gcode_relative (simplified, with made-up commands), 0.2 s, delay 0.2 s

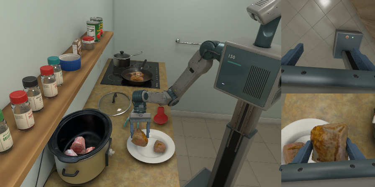R 557 -269 110, 36 47 -80, 82 -57 3, 72. L 451 378 320, 0 0 -100, 0 -100 0, 110. Camera 1176 353 873, -60 -62 -50, -74 67 6

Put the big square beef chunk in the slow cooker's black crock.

T1 G91 G1 X6.4 Y-0.7 Z8.4 A-0.3 B-0.4 C-0.5 S68.1
